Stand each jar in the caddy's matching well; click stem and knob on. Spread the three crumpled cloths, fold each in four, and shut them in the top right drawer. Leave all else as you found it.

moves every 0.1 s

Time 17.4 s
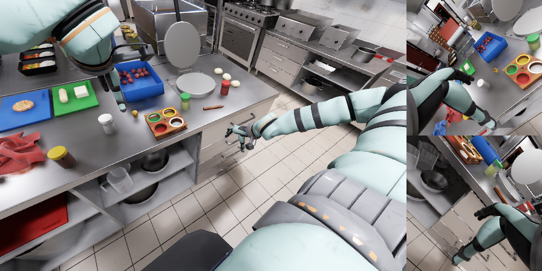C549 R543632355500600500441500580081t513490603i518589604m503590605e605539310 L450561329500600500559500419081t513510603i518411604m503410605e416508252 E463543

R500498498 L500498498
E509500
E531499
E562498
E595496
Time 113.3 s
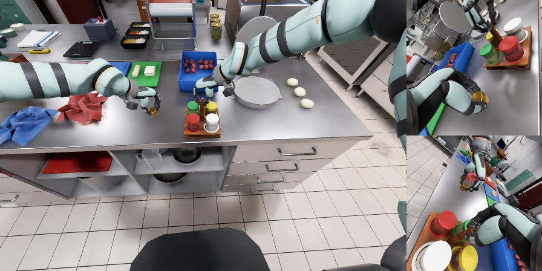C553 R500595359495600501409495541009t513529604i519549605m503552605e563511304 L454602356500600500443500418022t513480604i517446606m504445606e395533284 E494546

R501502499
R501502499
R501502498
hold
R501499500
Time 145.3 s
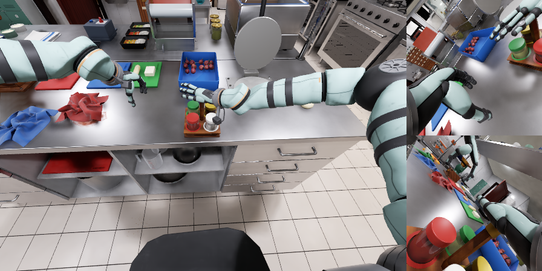C553 R493603364464588530431453555024t547587563i522618585m504628585e584543309 L444590359500600500475500403060t513497604i518424605m504425605e393525281 E494546

R501502499
R500502499
R500498499
hold
hold
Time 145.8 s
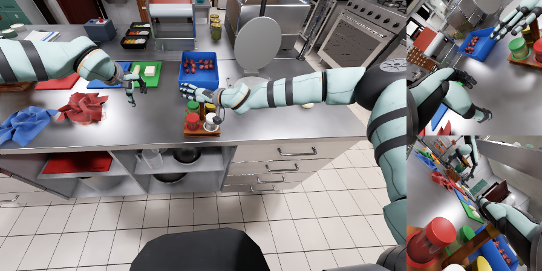C553 R493603364464588530431453556024t546587563i522618585m504628585e584542308 L444590359500600500475500403060t513497604i518424605m504425605e393525281 E494546

hold
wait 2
R500500499
R500503499
R500506499
R500507499i500502497
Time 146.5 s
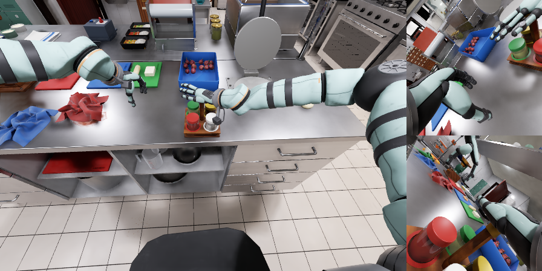C553 R493603364464588530431453555024t546587563i522618584m504628585e584543309 L444590359500600500475500403060t513497604i518424605m504425605e393525281 E494546

R501508499
R501509500
R501509500
R501509500
hold
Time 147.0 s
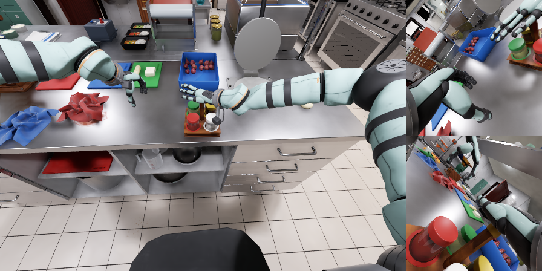C552 R493604365465589530431454556024t546587563i522618585m504628585e584543310 L444590359500600500475500403060t513497604i518424605m504425605e393525282 E494546

hold
R501510499
hold
R501509500
hold
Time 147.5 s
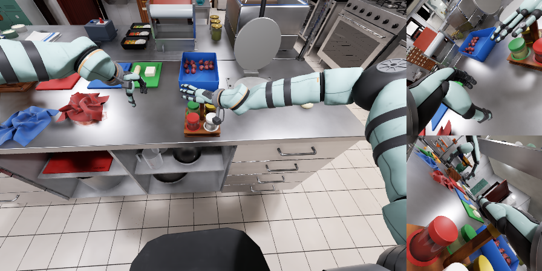C552 R493604365465589530431454556024t546587563i522618585m504628585e583543310 L444590359500600500475500403060t513497604i518424605m504425605e393525282 E494546

hold
hold
R501510499
R501512499
R501513500
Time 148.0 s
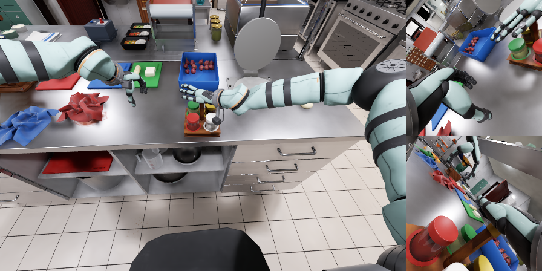C552 R493604365465589530431454556024t546587563i522618584m504628585e583543310 L444590360500600500475500403060t513497604i518424605m504425605e393525282 E494546

hold
R500514500
hold
R500515500
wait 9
R500510500 Lt500495500i500505500m500504500
R500505500 Lt500496500i499503500m500501500
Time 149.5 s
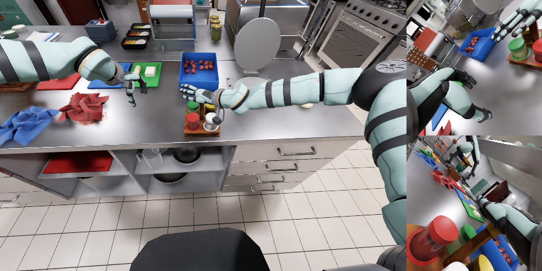C552 R493604365465589530431454556024t546587563i522619584m504628585e583543310 L444590360500600500475500403060t513497604i518424605m504425605e393525283 E494546

R500493500500500502500 Lt500490500i499506500m500503500
R502481499500501502500i500500499 Lt500499500i500501500m499500500
R510473495500503501500t501500500 Lt500494500i500505500m500503500
R521473490499505500500 Lt500502500i501500500
R530481486498507499500i500500499 L504497496
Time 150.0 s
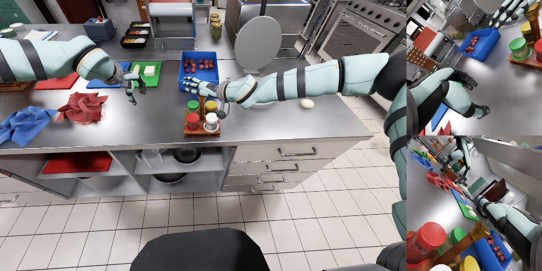C553 R496596362465589530433454558023t547587563i522617586m504628585e588534305 L444590359500600500475500403048t513490604i518431605m503428605e393525280 E494546

R536490485497508498500i501503496 L508496498500501500500i500499500
R538496486496508497500t499500500e519480484 L514495501500502500500t500501500e504501503
R538497487495508497500 L520494501500502500500e512498509
R538496487495508497500 L525492501500502500500e515496510
R538496486496509497500i500503496 L529490500500503500500
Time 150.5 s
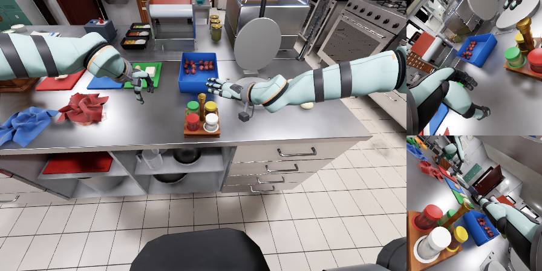C552 R516592356473592529441460570023t546587563i522618585m504628585e600524296 L451588359500600500473500404050t513492604i518430605m504429605e397524284 E494546

R538496485496509497500 L530490500500503500500
R538495485496508497500 L529489500500503500500
R538496486496508496500 L528490500500503500500
R537496487496509496500 L528490500501503500500
R533496488497508497500 L529490500501504500500
